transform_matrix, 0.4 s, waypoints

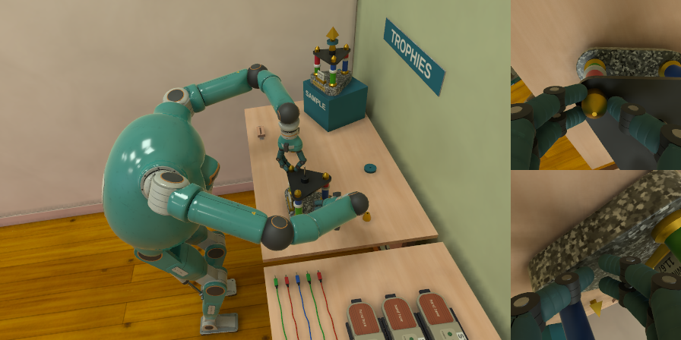R 537 -105 59, -33 64 -70, -93 -8 36, 3, tips 0 -10 145, 12 10 147, -12 10 147. L 455 11 176, 0 -1 -100, 85 -53 0, 17, tips 0 18 146, 12 -16 147, -12 -16 147. Base. Camera 323 -967 1056, 0 75 -66, 99 -10 -11
right matrix: -0.176 -0.929 -0.325 0.537 -0.768 -0.077 0.636 -0.105 -0.616 0.362 -0.700 0.059; gripper: 0.003; thumb: 0.000 -0.010 0.145; index: 0.012 0.010 0.147; middle: -0.012 0.010 0.147
left matrix: 0.531 0.848 -0.001 0.455 0.847 -0.531 -0.007 0.011 -0.006 0.003 -1.000 0.176; gripper: 0.017; thumb: 0.000 0.018 0.146; index: 0.012 -0.016 0.147; middle: -0.012 -0.016 0.147
base: 0.000 0.000 0.000

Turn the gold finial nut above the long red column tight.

right matrix: -0.180 -0.927 -0.328 0.536 -0.773 -0.073 0.630 -0.106 -0.609 0.367 -0.703 0.053; gripper: 0.011; thumb: 0.000 -0.019 0.149
left matrix: 0.945 0.327 -0.005 0.455 0.327 -0.945 -0.006 0.010 -0.007 0.004 -1.000 0.176; gripper: 0.000; thumb: 0.000 0.005 0.141; index: 0.012 -0.009 0.144; middle: -0.012 -0.007 0.144
